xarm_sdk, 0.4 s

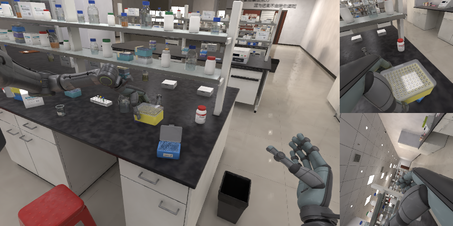R 843 -15 364, -14 92 37, 99 16 0, 108, tips 18 -8 148, 25 118 149, 5 119 149, -15 119 145, -33 118 125. L 545 504 237, 25 -34 -90, -72 -69 6, 82, tips 17 -9 149, 25 -109 151, 5 -108 149, -15 -108 145, -33 -111 128. Camera 388 -292 669, 31 83 -47, 95 -32 4
right.set_servo_cartesian([843.4, -15.0, 364.3, 0.1, -68.1, -81.1])
right.set_gripper_position(806)
right.move_thumb(18.4, -7.6, 148.3)
right.move_index(25.1, 118.4, 149.3)
right.move_middle(4.6, 118.5, 149.2)
right.move_ring(-14.8, 119.3, 145.1)
right.move_little(-32.8, 117.9, 125.1)
left.set_servo_cartesian([545.3, 504.4, 237.2, 176.0, -24.9, -44.4])
left.set_gripper_position(607)
left.move_thumb(17.5, -9.4, 149.2)
left.move_index(24.6, -109.2, 151.3)
left.move_middle(4.6, -108.2, 149.2)
left.move_ring(-15.0, -108.5, 144.6)
left.move_little(-32.8, -110.6, 128.1)

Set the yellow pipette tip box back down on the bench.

right.set_servo_cartesian([843.4, -14.9, 364.5, 0.1, -68.0, -81.1])
right.move_thumb(18.4, -7.4, 148.4)
right.move_index(24.9, 118.7, 149.3)
right.move_middle(5.3, 118.5, 149.4)
right.move_ring(-14.8, 118.9, 145.0)
right.move_little(-32.9, 118.9, 124.9)
left.set_servo_cartesian([470.8, 590.2, 190.9, 176.1, -24.0, -33.4])
left.set_gripper_position(496)
left.move_thumb(17.3, -36.5, 147.3)
left.move_index(24.5, -96.8, 152.5)
left.move_middle(4.9, -94.3, 148.1)
left.move_ring(-15.0, -104.4, 144.9)
left.move_little(-32.9, -110.6, 128.1)
